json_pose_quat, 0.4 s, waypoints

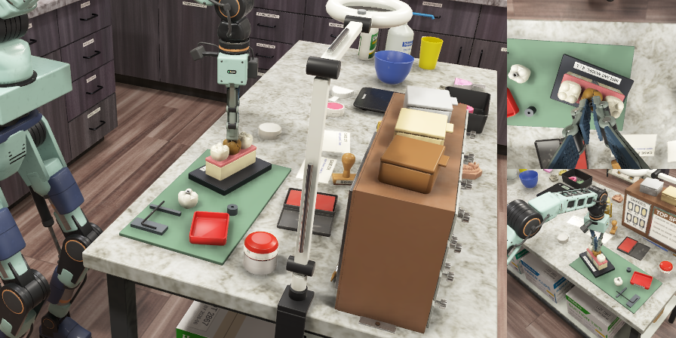R 661 10 121, 2 0 -100, -35 94 0, 7. Base. Camera 1164 -1109 701, -33 81 -48, 92 40 5
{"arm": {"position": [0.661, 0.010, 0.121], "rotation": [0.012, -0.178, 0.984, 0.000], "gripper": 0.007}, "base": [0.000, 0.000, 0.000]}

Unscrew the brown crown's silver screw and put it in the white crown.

{"arm": {"position": [0.660, 0.009, 0.122], "rotation": [0.010, -0.589, 0.808, -0.005], "gripper": 0.000}}
